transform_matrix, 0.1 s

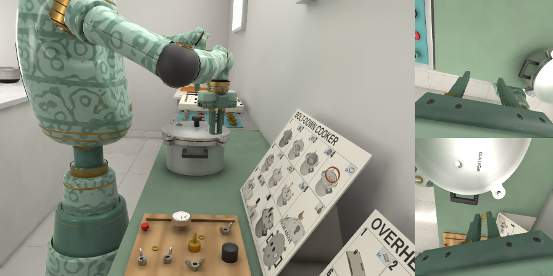R 416 -159 179, 0 0 -100, 96 26 0, 14. L 412 329 254, 0 0 -100, -13 -99 0, 60. Base. Camera 242 -1114 422, 15 95 -27, 99 -14 4
right matrix: -0.264 0.964 0.000 0.416 0.964 0.264 -0.001 -0.159 -0.001 0.000 -1.000 0.179; gripper: 0.014
left matrix: 0.992 -0.128 -0.003 0.412 -0.128 -0.992 0.003 0.329 -0.003 -0.003 -1.000 0.254; gripper: 0.060
base: 0.000 0.000 0.000

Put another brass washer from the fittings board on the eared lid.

right matrix: -0.264 0.964 0.005 0.440 0.964 0.264 0.003 -0.122 0.002 0.006 -1.000 0.195; gripper: 0.000
left matrix: 0.992 -0.128 -0.003 0.411 -0.128 -0.992 0.002 0.329 -0.003 -0.001 -1.000 0.254
